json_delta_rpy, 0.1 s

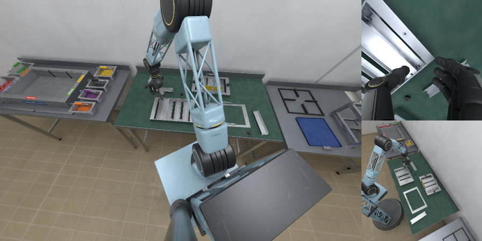R 707 27 94, -1 1 -100, 97 23 0, 60, tips 0 -43 176, 30 40 178, 0 40 178, -30 40 178. Base. Camera 1 174 836, 46 -23 -86, -44 -90 0

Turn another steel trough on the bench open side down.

{"arm": {"position": {"x": 12.1, "y": -0.8, "z": 0.0}, "rotation": {"roll": -0.1, "pitch": -0.1, "yaw": -4.0}, "grip": 0.40}}
